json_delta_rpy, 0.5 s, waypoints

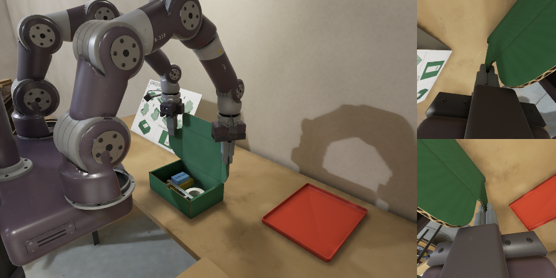R 470 -156 985, 2 0 -100, 87 -49 1, 5. L 470 128 987, 1 0 -100, -87 -49 -1, 5. Base. Camera -101 -657 1396, 63 65 -41, 72 -69 2

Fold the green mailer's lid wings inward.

{"right": {"position": {"x": -22.1, "y": 44.3, "z": 0.6}, "rotation": {"roll": 0.3, "pitch": 0.9, "yaw": -63.4}, "grip": 0.08}, "left": {"position": {"x": -21.1, "y": -42.9, "z": -0.4}, "rotation": {"roll": -0.6, "pitch": 0.7, "yaw": 63.1}, "grip": 0.08}, "base": {"forward": -0.1, "left": 0.0, "turn_left": 0.0}}
